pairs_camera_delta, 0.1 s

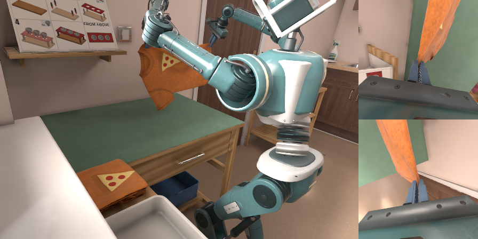R 184 -442 1370, -36 63 69, -50 -75 43, 5. L -156 -357 1117, -36 63 68, 49 75 -44, 4. Base. Camera 516, 7 -92 -39

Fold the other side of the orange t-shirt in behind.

R: position x=-11 y=-8 z=+14 rotation rx=+2.1 ry=-0.5 rz=+1.3 grip=-1 | L: position x=-11 y=-8 z=+14 rotation rx=+2.2 ry=-0.5 rz=+1.4 grip=-4 | base forward=+0 left=+0 turn_left=+0.0
